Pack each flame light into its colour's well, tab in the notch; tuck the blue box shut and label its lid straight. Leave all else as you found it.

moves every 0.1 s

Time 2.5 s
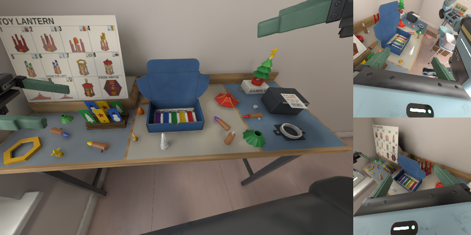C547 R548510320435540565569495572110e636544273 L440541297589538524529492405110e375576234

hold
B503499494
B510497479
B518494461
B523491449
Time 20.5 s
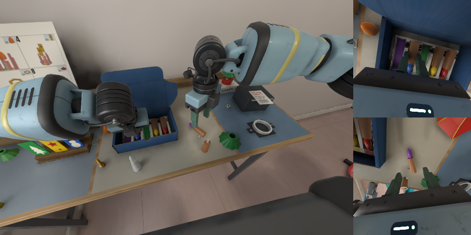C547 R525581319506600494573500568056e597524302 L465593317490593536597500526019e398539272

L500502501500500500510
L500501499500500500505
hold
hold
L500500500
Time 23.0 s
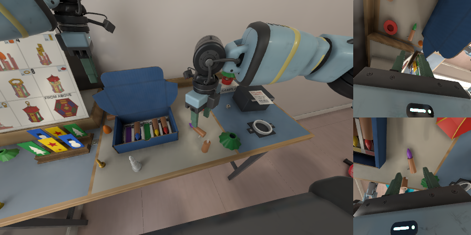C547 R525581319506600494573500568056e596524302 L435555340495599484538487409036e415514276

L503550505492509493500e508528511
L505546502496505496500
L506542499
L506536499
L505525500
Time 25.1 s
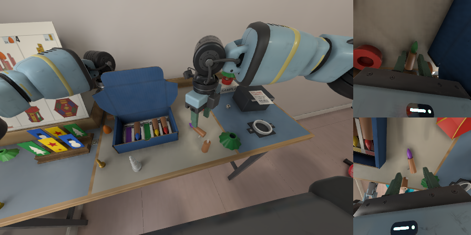C547 R525581319506600494573500568056e597524302 L439596337500597477528478407030e411535279

hold
hold
hold
hold
hold
L500499500
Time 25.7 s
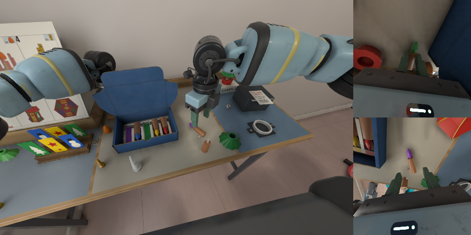C547 R525581319506600494573500568056e597524302 L439596337500597477528478407019e411535279

L500493501500500500495
L500486503
L500477506
L499469507
L497462505
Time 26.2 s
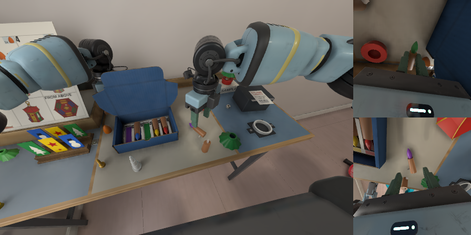C547 R525581319506600494573500568056e596524302 L439587340500597477528478407019e414531280

L495456503
L494452501500501500500
L495450499500502500500
L499448499502507499500
L505448498503512499500
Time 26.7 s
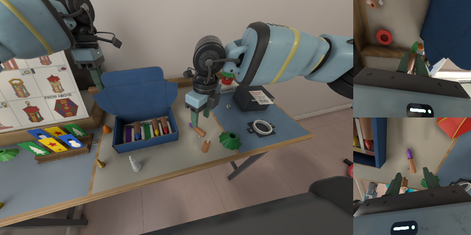C547 R525581319506600494573500568056e596524302 L437560340500598478523479405019e418519279

L509449494504515499500
L513452490505518499500e501471489
L515457482506520499500
L518464474505522499500
L520477465504523499500
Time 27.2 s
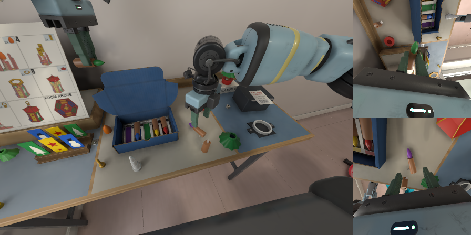C547 R525581319506600494573500568056e596524302 L444535333495599490487489401019e415504272

L523491460504524499500
L525507461504525499500
L526520465503525499500
L526533473502526499500e486512498
L526542483501526499500e492517504
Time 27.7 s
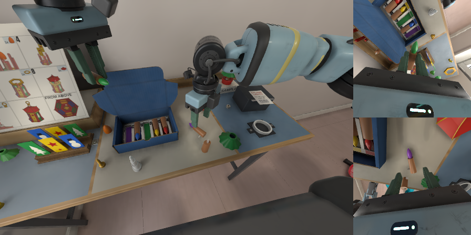C547 R525581319506600494573500568056e597524302 L457540313494600501443497418019e403505266

L524547493501525499500e498522510
L523549501501525499500e503524513
L521551507501525499500e505527514
L520550510501525499500e508526514
L517548510501523500500
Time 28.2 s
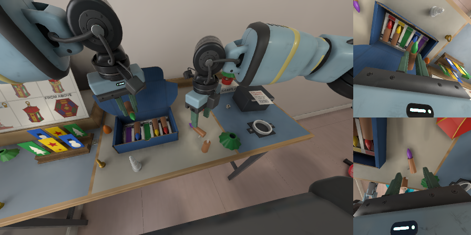C547 R525581319506600494573500568056e596524302 L470567313497600505411500454019e405518273

L514545510501520500500
L509539508501514500500
L504532505500507500500
L501522503
L500513502
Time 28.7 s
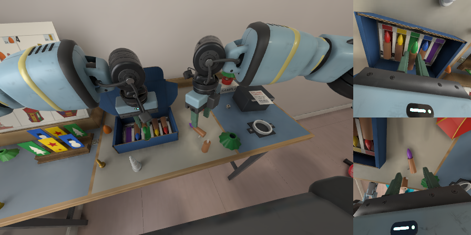C547 R525581319506600494573500568056e596524302 L474586317498600506403500475019e408529277

L500506501
L500503500
hold
hold
hold
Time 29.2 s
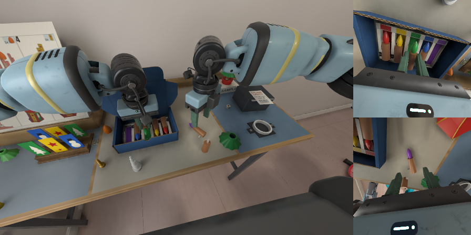C547 R525581319506600494573500568056e596524302 L474588317498600507403500475019e408530277

R500506500500500500486 L501506501
R499513500 L501511501
R499521500499501500500 L501512501
R499526500499502500500 L500509501
R499524500 L499506503
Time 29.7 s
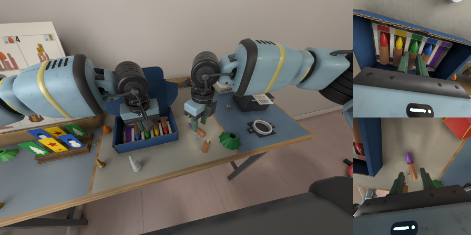C547 R525591319506600493574500567042e596529303 L474593318498600507403500475019e408533278

R499519499 L499503504
R500513500 L500502502
R500508500500500500473 L500503500500501500510
R500504500 L500502499500501500506
hold
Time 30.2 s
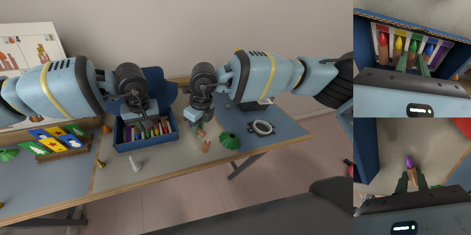C547 R525596319506600493574500567020e596532303 L474594319498600507403500475025e408533278

hold
R500499501 L500501500500500500500
R500493501 L500496500
R500485500501499500494 L500488500
R498477497501493500500 L499477499500499500500
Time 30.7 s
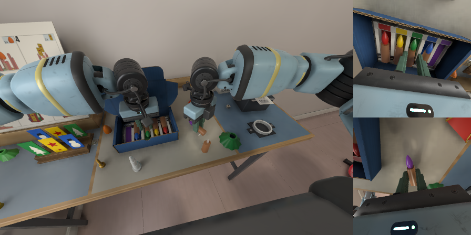C547 R525591319506600494573500568020e596531303 L474590318498600507403500475025e408532277

R495471495501486501500 L495470497500496500505e496481496
R489471493502475502500e493484500 L485469493501489499500e497487498
R483475491502466502500e488485501 L474471488501481499500e477483484
R476481493503461501500e481491504 L464473485501474498500
R472487495503460500500e478494505 L459475483500470497500
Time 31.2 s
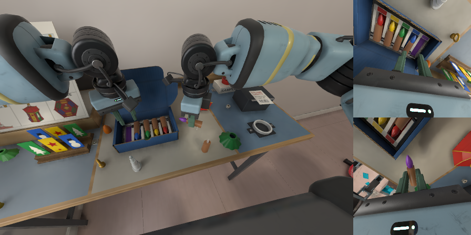C547 R516578315505600501524497597020e591524304 L461574313498600507417502445030e399523271

R467490498503460500500 L458475485500469497500
R463494499502460500500 L456476488500468498500
R459497501502460500500 L456475491499467498500
R457499501502460499500 L456475493499467498500
R457500500501460498500 L455474495499467498500e481491474
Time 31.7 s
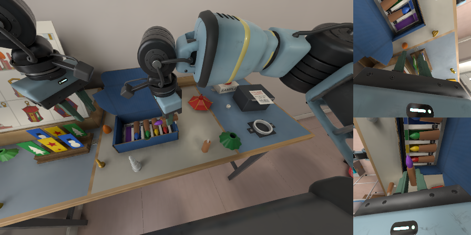C547 R494575315503600508449495586020e572523306 L437560307499600505465504407030e383518255

R458499499501460498500 L455474497498466498500e485489476
R459499498501459499500 L456474498498466498500
R461501497501459499500 L459476498498468499500
R461503498500460498500 L469482499498476499500
R460506499500460498500 L480488500498485500500
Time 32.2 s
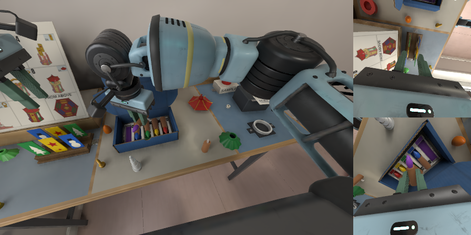C547 R472576315500600509404498526020e550525305 L416548307500600501519501402030e376515245

R460510501500461498500 L489494500499492500500
R463514502500464499500 L496498500500496500500
R472519502500473499500 L498499500
R483522502501483499500
R493519501500492500500
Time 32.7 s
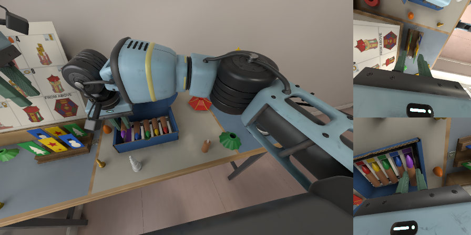C547 R456586315498600509403501476020e534532301 L414547307500600500525500403030e376515244

R499513500
R500507500
R500503500
hold
hold
hold
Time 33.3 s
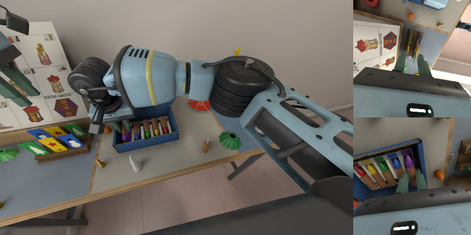C547 R456589315498600508403500475020e534534301 L414547307500600500525500403030e376515244

R501504503500498500500
R502509505501497500500
R502510503
R501509501500499500500
R499506503
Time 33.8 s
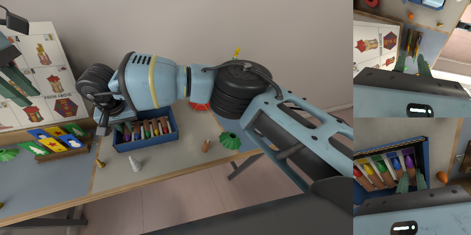C547 R457593317498600509404500472020e534536301 L414547307500600500525500403030e376515244

R499502505
R499502503
R500503500500500500510
R501502499500500500505
R502501500
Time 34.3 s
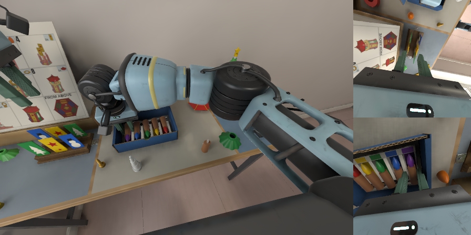C547 R457593318498600509404500472025e534537301 L414547307500600500525500403030e376515244

R501495500
R501487500 L502500501
R503476500500501500500 L509500506
R507469500500504501506e507478501 L518500513
R519467500501511501500e520477505 L530500522
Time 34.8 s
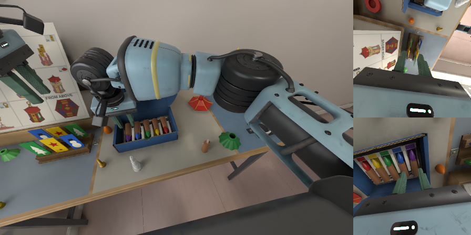C547 R460583318497600509403499477031e536532302 L419548311500600500525500403030e379514248

R531469500501517502500 L540500529
R539471501501524503500 L545501532
R542467503501529503500 L544498532e538490532
R543468506500531503500 L533500524
R543469510499533503500 L520500515
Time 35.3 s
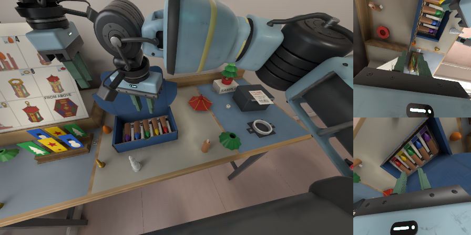C547 R481565320497599512404493528031e557520305 L440547326500600499525499403030e396510264

R542471515498533503500 L510501508
R541474519497532503500 L504500504
R539477525496533502500
R534480529495534501500 L500500500
R519482531495536501500e501490497
